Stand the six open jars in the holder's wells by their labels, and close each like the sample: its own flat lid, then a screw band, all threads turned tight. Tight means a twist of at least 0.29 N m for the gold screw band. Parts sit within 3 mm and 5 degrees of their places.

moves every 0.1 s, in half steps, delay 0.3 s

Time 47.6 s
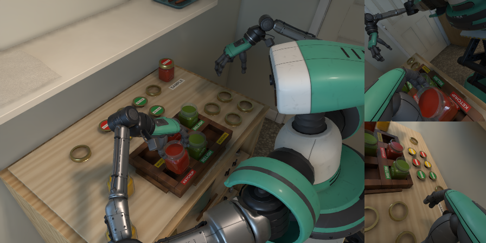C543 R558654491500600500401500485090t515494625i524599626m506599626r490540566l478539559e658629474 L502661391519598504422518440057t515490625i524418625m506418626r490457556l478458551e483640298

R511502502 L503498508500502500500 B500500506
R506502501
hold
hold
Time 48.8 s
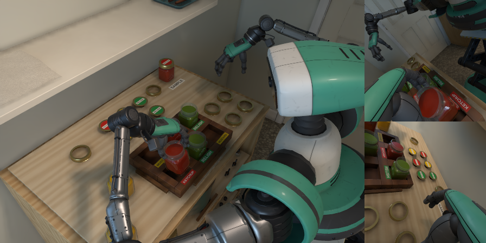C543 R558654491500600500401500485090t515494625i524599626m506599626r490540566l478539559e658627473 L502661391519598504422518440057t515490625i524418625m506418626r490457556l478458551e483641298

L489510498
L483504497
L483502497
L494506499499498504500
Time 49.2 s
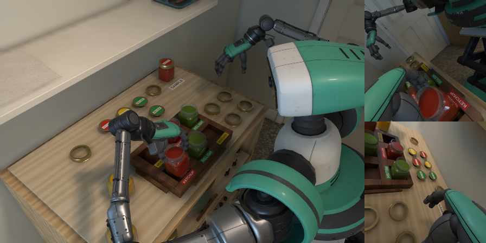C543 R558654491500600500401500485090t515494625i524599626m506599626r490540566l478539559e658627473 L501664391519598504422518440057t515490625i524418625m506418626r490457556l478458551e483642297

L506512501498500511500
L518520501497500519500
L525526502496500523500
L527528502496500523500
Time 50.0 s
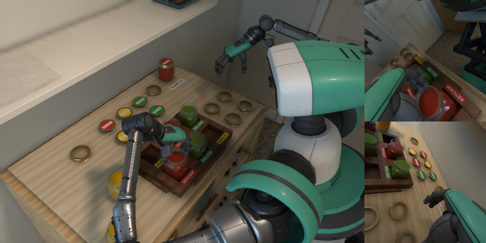C543 R558654491500600500401500485090t515494625i524599626m506599626r490540566l478539559e658627473 L505671391501600501421501439057t515490625i524418625m506417626r490457556l478458551e483642297

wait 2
Lt501490500i499504500m500506499
Lt499500500i500501500m500501500
Lt500501500i500499500m500499500
L500496500t500501500i500498500m500498500
L500488500t500501500i500497500m500497500
L500478498t500502500i500497500m500497500
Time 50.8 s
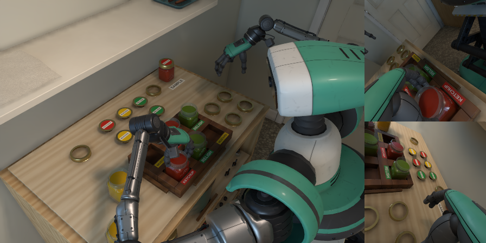C543 R558654491500600500401500485090t515494625i524599626m506599626r490540566l478539559e658627473 L506672391499600500421500439060t515492625i524417625m506417626r490457556l478458551e483642298

L487464496500494500500t500508500i500492500m500492500r500502504l501502502
L470456491500486500500t500513500i500487500m500487500r500501503l501502503
L444466479500464500500t500513500i499486500m500486500r500502507l501502506
L422486466500442500500l500500504
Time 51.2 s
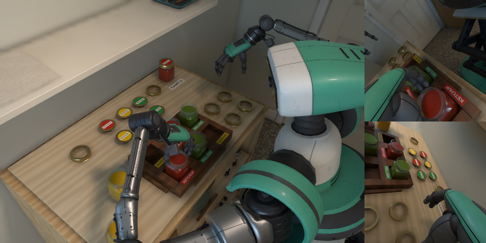C543 R558654491500600500401500485090t515494625i524599626m506599626r490540566l478539559e658627473 L505667391499600500422500438067t515495625i524413625m506413626r490457556l478459551e483641298

L406502461500430500500r500500504l500500503
L402510457500430500500r500500502l500500502
L400516458500430500500r500500502l501501502
L402520459500432500500l500500502
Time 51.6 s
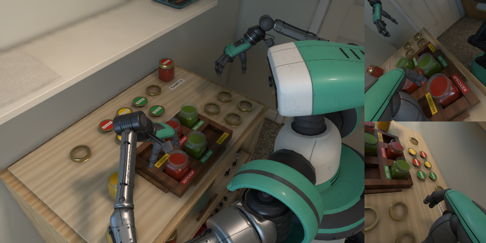C543 R558654491500600500401500485090t515494625i524599626m506599626r490540566l478539559e658627473 L489663385499600500449500414093t515507624i524399625m506399626r490459563l478460557e488637287

L413520463500440500500r500500502
L426518471500448500500l500500501
L448514480500464502500r500501501
L468510489500478502500
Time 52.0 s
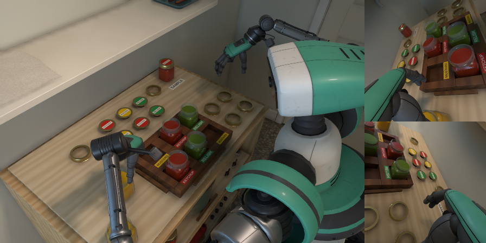C543 R558654491500600500401500485090t515494625i524599626m506599626r490540566l478539559e658627473 L467666376500600500500500400094t515508624i524399625m506399626r490459566l478461559e495634276

L487506496
L496504499500496500500
L500502500
hold
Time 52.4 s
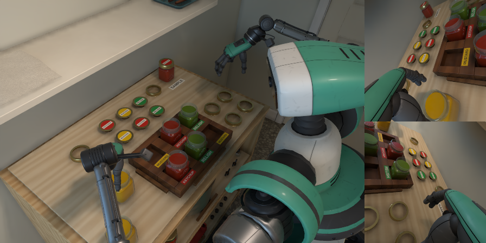C543 R558654491500600500401500485090t515494625i524599626m506599626r490540566l478539559e658627473 L461668374500600500514500401094t515508624i524399625m506399626r490460566l478461560e497633274

L502506500t500497500i500503500m500501500
L502524500t500492500i500508500m500507499
L500540502t500488500i500511500m500511500
L500538502t500489500i500511500m500511500
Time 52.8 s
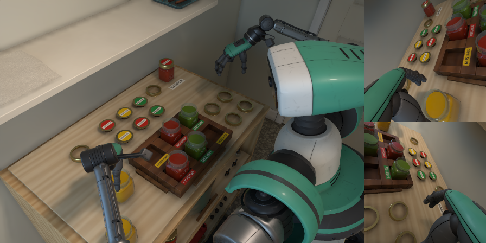C543 R558654491500600500401500485090t515494625i524599626m506599626r490540566l478539559e658627473 L461668374500600500515500401093t515507624i523400626m506399626r490460566l478461560e497633274

L500526500t500489500i500511500m500512500
Lt500494500i500504500m500507500
L502504500t500491500i500503500r500500499l501500499
L502502500t501479498i500509500m500508499r500500497l501500497
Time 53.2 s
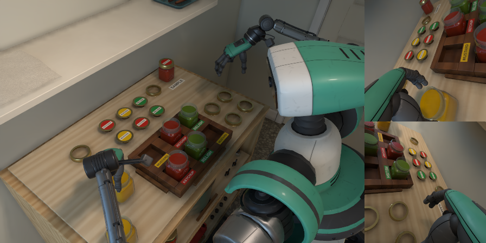C543 R558654491500600500401500485090t515494625i524599626m506599626r490540566l478539559e658627473 L461675374500600500515500401066t515494625i523413626m506411626r490460566l478461560e497634274

Lt502466494i499516499m500514497
Lt503465492i499517498m500516496r500500497
Lt503464491i498519497m500518496r500500497l501499497
L500500502t503467493i499517498m500516497
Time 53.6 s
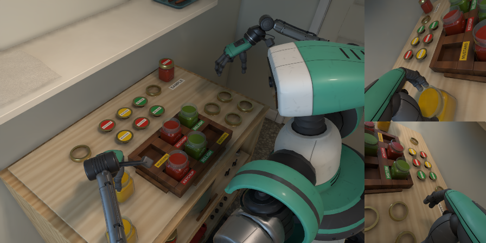C543 R558654491500600500401500485090t515494625i524599626m506599626r490540566l478539559e658627473 L461675374500600500515500401057t515488624i524417626m506416625r490460563l479461557e497634274

L500492502t502471494i499515498m500514497r500500497
L503480504t502475496i499512499m500511498r500499497l500500498
L513462518t502480497i499509499m499509498l500500498
L528450536t502485498i499508499m499507499r500499497l500500498e480496524
L544446558502500502500t501487499i499506499m500506499l500499498e471498535
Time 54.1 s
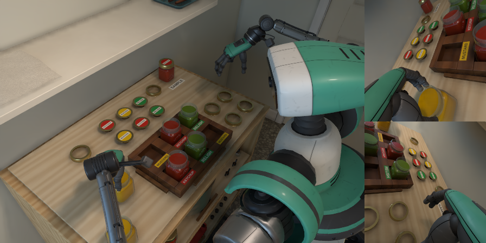C543 R558654491500600500401500485090t515494625i524599626m506599626r490540566l478539559e658627473 L461674375500600500515500401057t515489625i524417626m507416625r490460560l479460554e497634274

L552452571507500503500t501489499r500499498e470500537
L560466579514498502500t500486499i499507500
L562480579521498503500t501481498i499509500m500508499r500499499l500499499
L556488572523500504500t501479497i499510499m500509498r499499499
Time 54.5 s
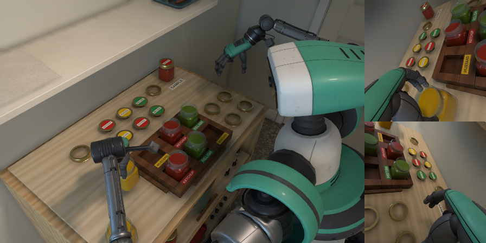C543 R558654491500600500401500485090t515494625i524599626m506599626r490540566l478539559e658627473 L468664383499600502515502401058t515489624i524416625m506416625r490459557l479460552e492634280

L548494559519500503500t501478497i499511499m500510498
L533498541512500502500r500498499
L520500525508500501500
L510500513t501479497r500499500
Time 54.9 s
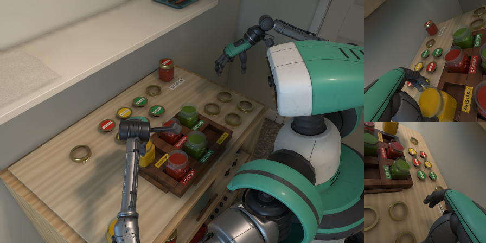C543 R558654491500600500401500485090t515494625i524599626m506599626r490540566l478539559e658627473 L481660401497599516515516403058t515489624i524417625m506416625r490458556l478458551e488636287

hold
hold
hold
L500512498503500504500
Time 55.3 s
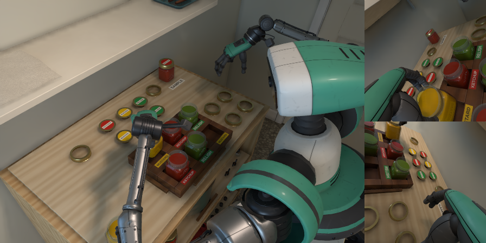C543 R558654491500600500401500485090t515494625i524599626m506599626r490540566l478539559e658627473 L484660405497598519515520403058t515489624i524417625m506416625r490457556l478458551e486637289

L500524498501500506500
L501522494
L502512489
L503504483
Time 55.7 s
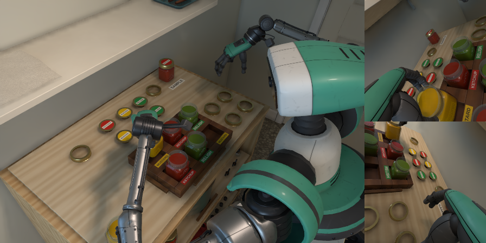C543 R558654491500600500401500485090t515494625i524599626m506599626r490540566l478539559e658627473 L484662405495598520515521403058t515489624i524417625m506416625r490457556l478458551e487638288

L505502481
L502506489496500499500
L501514504489500498500t501480497
L499524516481500497500
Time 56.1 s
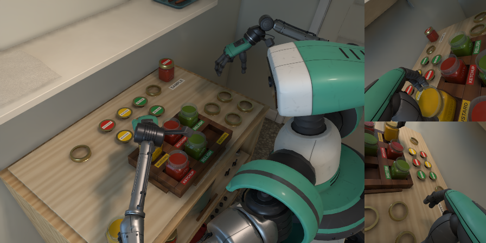C543 R558654491500600500401500485090t515494625i524599626m506599626r490540566l478539559e658627473 L484664402494598520515521403058t515489624i524416625m506416625r490457556l478458551e489637285

L498528525475500496500
L496526525475500496500
L497524521479500497500
L498516512488500500500
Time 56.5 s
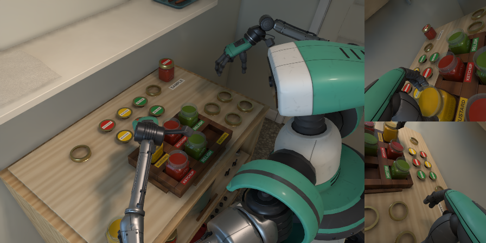C543 R558654491500600500401500485090t515494625i524599626m506599626r490540566l478539559e658627473 L484668404496599512515513402057t515488624i524416625m506415625r490457556l478458551e485639293

L501508506
L500502502498500500500
Lt500481498
hold
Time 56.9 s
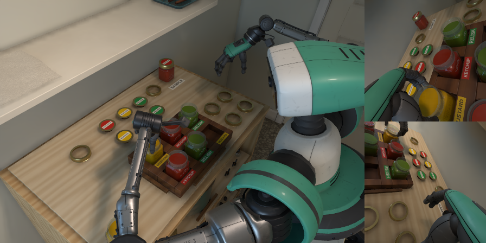C543 R558654491500600500401500485090t515494625i524599626m506599626r490540566l478539559e658627473 L483672407497600500515500401058t515488624i524416625m506416625r490457556l478458551e482641300

hold
L502502500t501490499i499505500m500505499
Lt500499500i500499500m500499500
L502500500t500501500
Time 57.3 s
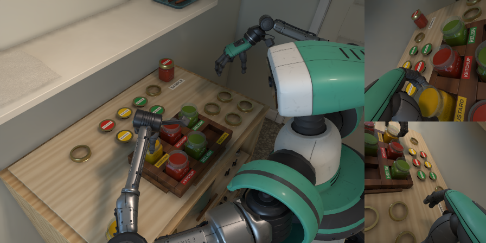C543 R558654491500600500401500485090t515494625i524599626m506599626r490540566l478539559e658627473 L483672408497600499515500401058t515490624i524416625m506416625r490457556l478458551e482641301

L502496500i500498500m500498500
L502486500t501501500i500498500m500498500
L499476496t501502500i500497500m500497500e498482500
L495464483t501510500i500492500m500492500r500502503l500501503
L490456465t500514500i500487500m500487500r500503504
L485466435t500514500m500487500r500502507l501502506
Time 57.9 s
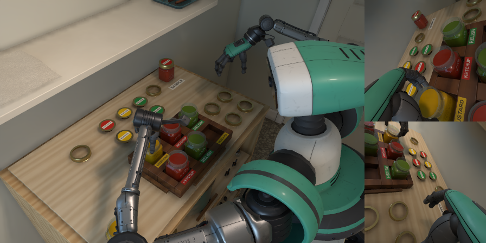C543 R558654491500600500401500485090t515494625i524599626m506599626r490540566l478539559e658627473 L483669408497600499515500401063t515492624i524413625m506413625r490457556l478458551e482639301

L481482408500500498500i500493500m500492500l500501504
L478496392i500497500r500501503l500500503
L478500388r500500502l500500502
L480504388r500500502
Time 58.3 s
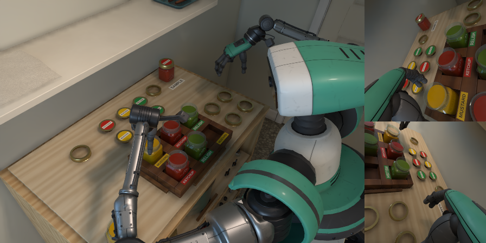C543 R558654491500600500401500485090t515494625i524599626m506599626r490540566l478539559e658627473 L480662395497600499515500401092t515507624i524400625m506399625r490460562l478460556e486636289

L480506390500500498500r500500502
L478508390r500500502l501500501
L478508388500502498500e591472435
L478508388
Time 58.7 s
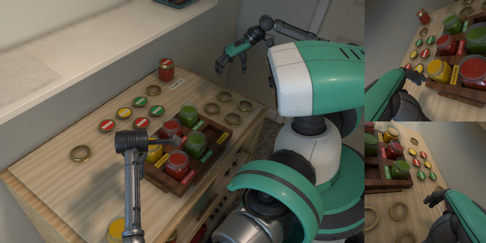C543 R558654491500600500401500485090t515494625i524599626m506599626r490540566l478539559e658627473 L476662372498600500515500401094t515508624i524399625m506399625r490460565l478460558e503630268

L478510392500500498500l500501501
L480518402500500498500
L483522418
L487520443
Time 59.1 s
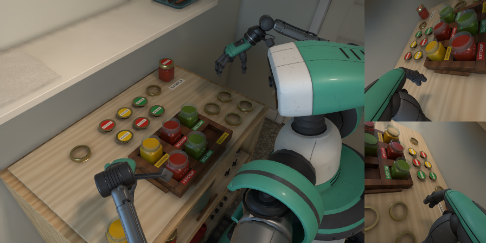C543 R558654491500600500401500485090t515494625i524599626m506599626r490540566l478539559e658627473 L471664348499600500515500401094t515508624i524399625m506399625r490460566l479460559e522624257

L493518467
L495510485
hold
L500502500
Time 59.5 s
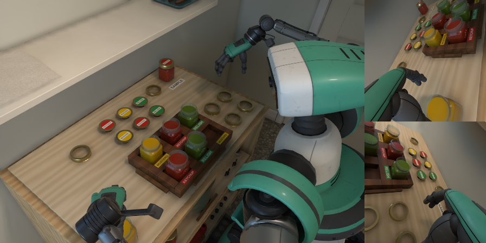C543 R558654491500600500401500485090t515494625i524599626m506599626r490540566l478539559e658627473 L468667336499600501514501401094t515508624i524399625m506399625r490460566l478461560e530622254

hold
hold
hold
L500524502t500495500i500506500m500506500
L500544502t500490500i500511500m500511500
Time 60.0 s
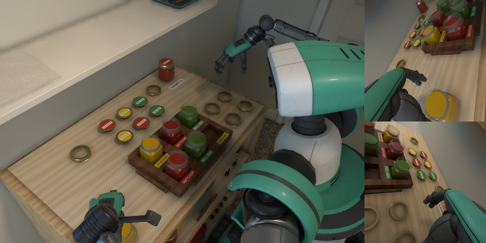C543 R558654491500600500401500485090t515494625i524599626m506599626r490540566l478539559e658627473 L468668335499600500514500401094t515508624i524399625m506399625r490460566l478461560e530622254

L500542502t500489500i500511500m500512500
L500526500t500490500i500511500m500512500
L500512500t500489500i500511500m500511500
Lt500491500i500504500m500505500
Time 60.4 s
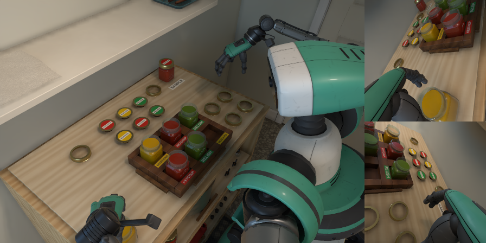C543 R558654491500600500401500485090t515494625i524599626m506599626r490540566l478539559e658627473 L468674335500600500514500401072t515497625i524410626m506410625r490460566l478461560e530622254

Lt500497500i500504500m500505500
Lt500496500
Lt501482498i499510499m500510498r500500497l501499498
Lt502468494i498516498m500516496
Lt502465493i498518498m499518496r500500497l501499497
L500492500i498519497m499519495r500500497l501500497
L503480504t502470494i499518498m500518496r500500497
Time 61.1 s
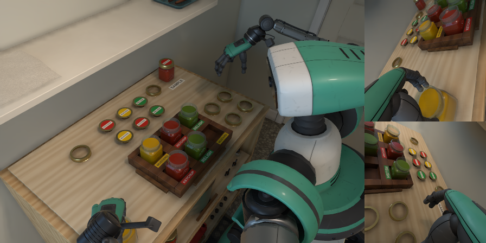C543 R558654491500600500401500485090t515494625i524599626m506599626r490540566l478539559e658627473 L468675335499600500514500401057t515490625i524417625m506417625r490460564l479461558e530622254

L513462518t502473495i499515498m500515497r500500497l500500498
L528450534t501477497i499512499m500513498r500500497l500500498
L543442552t501480498i499510499m500510498l500500498e487508504
L551442565t501483498i499509499m500509498r500499497l500499498
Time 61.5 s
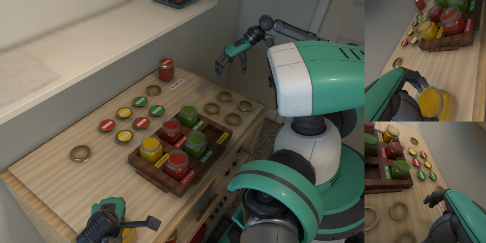C543 R558654491500600500401500485090t515494625i524599626m506599626r490540566l478539559e658627473 L469671337500600500515500401057t515490625i524419626m506418625r490460561l479460555e530622254

L554444572t501485498i499508499m500508498l500499498
L557446574t500486499i499507500
L557448574t500485499r500499499l500499499
L557448574t501482498i500508499l500499499
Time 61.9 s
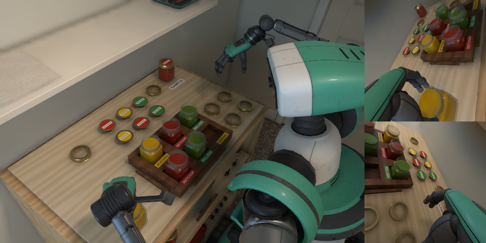C543 R558654491500600500401500485090t515494625i524599626m506599626r490540566l478539559e658628473 L477661347499600500514500401058t515491625i524418626m506418626r490460558l479460553e525623255

L557448574502498498500t501480498i500509499m500509498r499499499
L557450576t501479498r499499499
L557458578504500499500i499509499
L560468579506500501500t500481498r500499499e412514583
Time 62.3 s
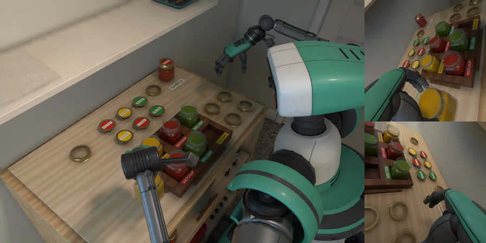C543 R558654491500600500401500485090t515494625i524599626m506599626r490540566l478539559e658628473 L491648365499600500515500401058t515491624i524419626m506419625r490458557l478458551e511626263

L562478581508500501500
L564486583508500501500
L564494583506500501500
L564496585506500501500
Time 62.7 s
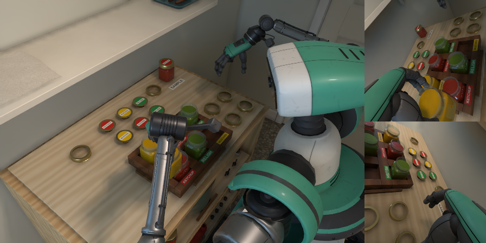C543 R558654491500600500401500485090t515494625i524599626m506599626r490540566l478539559e658627473 L501641379499600503515503401058t515491624i524419626m506419625r490458556l478458551e492629280

L564496585508500501500
L564496585508500501500e473478618
L564498585509500503500
L564502583509498503500t501482498i499508499
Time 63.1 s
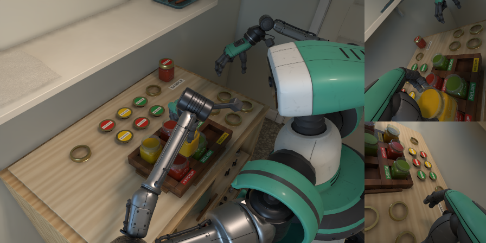C543 R558654491500600500401500485090t515494625i524599626m506599626r490540566l478539559e658627473 L516640400498600508515508401058t515491624i524419626m506418625r490457556l478458551e480629305

L562512581508498501500
L556522580508500501500
L546546570508500501500
L534566557508500501500
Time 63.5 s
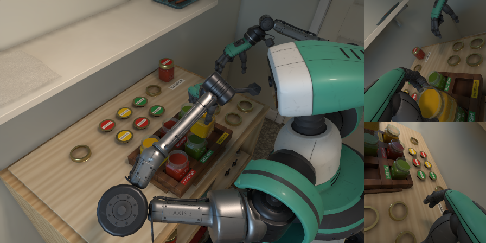C543 R558654491500600500401500485090t515494625i524599626m506599626r490540566l478539559e658627473 L530641418497599513516513402058t515491624i524419625m506419625r490457556l478458551e478625329

L519574542508500501500e505528530
L511570529506500501500e502528514
L505552515504500501500e501522506
L503532508e500514502
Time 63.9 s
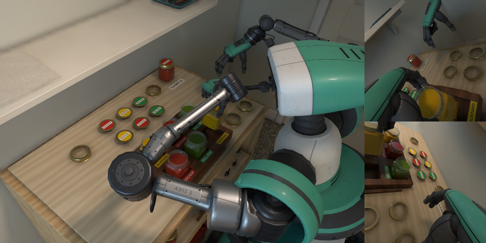C543 R558654491500600500401500485090t515494625i524599626m506599626r490540566l478539559e658628473 L537651430496599517515517403058t515491624i524419625m506419625r490457556l478458551e480629342

L500516502502500500500e500506498
hold
hold
hold
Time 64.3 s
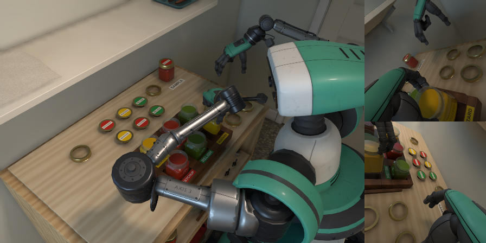C543 R558654491500600500401500485090t515494625i524599626m506599626r490540566l478539559e658627473 L538660433496598519515520403058t515491624i524419625m506419625r490457556l478458551e480633343

L502512498500500502500
L504522497503502504500
L503520493503502504500
L502510488
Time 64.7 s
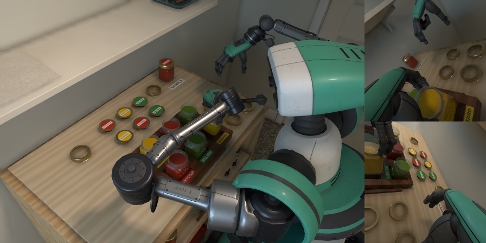C543 R558654491500600500401500485090t515494625i524599626m506599626r490540566l478539559e658627473 L538661433496598520515520403058t515491624i524419625m506419625r490457556l478458551e480634343

L503504481
L503502481498500500500
L503506491494500501500
L501514504490500500500
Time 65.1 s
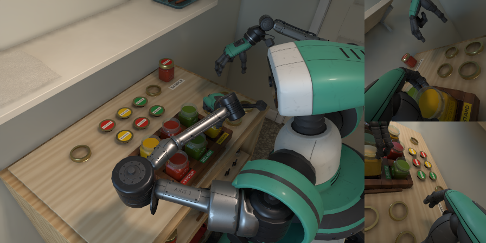C543 R558654491500600500401500485090t515494625i524599626m506599626r490540566l478539559e658627473 L539664431494598521514521403058t515491624i524419625m506419625r490457556l478458551e480635341

L499522516481500497500
L498526525475500496500
L498526525475500496500
L497526521481500497500
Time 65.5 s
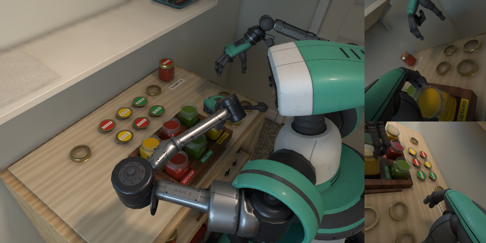C543 R558654491500600500401500485090t515494625i524599626m506599626r490540566l478539559e658627473 L538667432495599515514515402058t515490624i524417625m506417625r490457556l478458551e481635344

L498518512488500498500
L499508506
L500502500
hold
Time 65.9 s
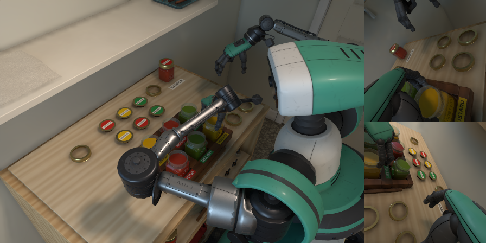C543 R558654491500600500401500485090t515494625i524599626m506599626r490540566l478539559e658627473 L538672436497600500514501401058t515490624i524418625m506418625r490457556l478458551e483636350

L502500500
hold
L502502500t501487500i499508500m501508499
Lt500496500i500502500m500503500
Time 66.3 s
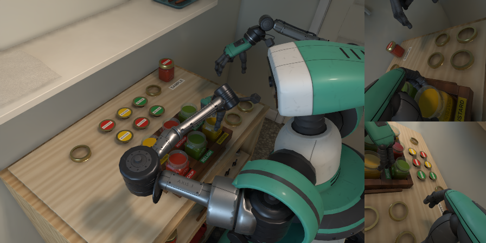C543 R558654491500600500401500485090t515494625i524599626m506599626r490540566l478539559e658627473 L538672436497600500514500401058t515490624i524418625m506418625r490457556l478458551e483636350

L502500500t500501500i500499500m500499500
L502498500i500498500m500498500
L500496500t501501500i500497500m500498500
L500488498t501502500i500497500m500497500
L496480501t500505500i500494500m500494500r500501501l500501501
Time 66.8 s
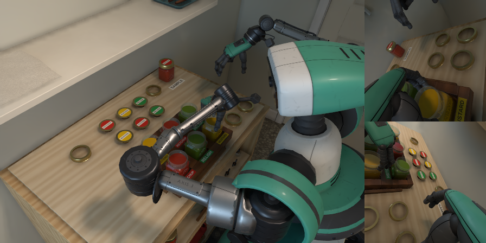C543 R558654491500600500401500485090t515494625i524599626m506599626r490540566l478539559e658627473 L538672436497600500514500401061t514492624i524417625m506417626r490457556l478458551e483635350

L483466507t500509500i500490500m500489500r500503503e497474496
L464458514r500502506l501502505
L436468529r500501504l501501504
L416484542502500498500t500501500r500500503
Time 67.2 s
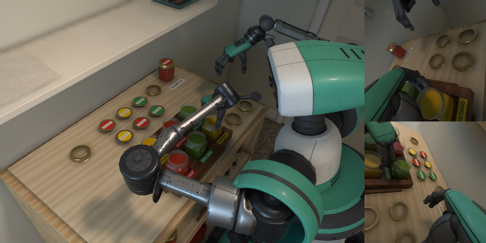C543 R558654491500600500401500485090t515494625i524599626m506599626r490540566l478539559e658627473 L537667436497600500514501401072t515497624i524410626m506410626r490459557l478459552e483633350

L407498550r500499504l501502503
L405506552504500499500l501501503
L407516552r500499503e500506502
L409530551504500499500r500500502e503508508
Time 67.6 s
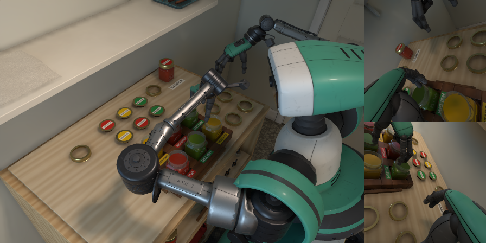C543 R558654491500600500401500485090t515494625i524599626m506599626r490540566l478539559e658627473 L521662444498600500514501401082t515502624i524405625m506405626r490460562l479461556e482632348

L417544552l500500501
L425558553504498499500l500500501
L432570554
L436572553504500501500
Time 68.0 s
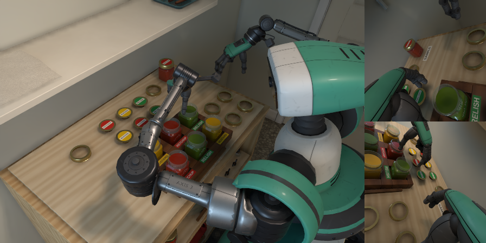C543 R558654491500600500401500485090t515494625i524599626m506599626r490540566l478539559e658627473 L502667456499600502514502401082t515502624i524405625m506405626r490459565l479461558e483635350

L445566547504500501500
L456558540
L468542527
L481526517
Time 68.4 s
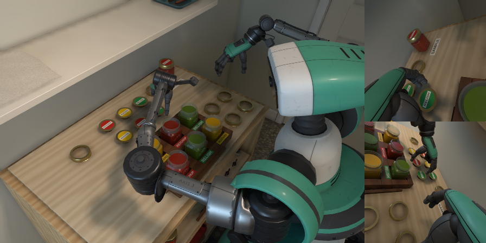C543 R558654491500600500401500485090t515494625i524599626m506599626r490540566l478539559e658627473 L489680466499600504514504401082t515502624i524405625m506404626r490459566l479461559e486642356

L493512509
L500506502502500500500
L502502500
hold
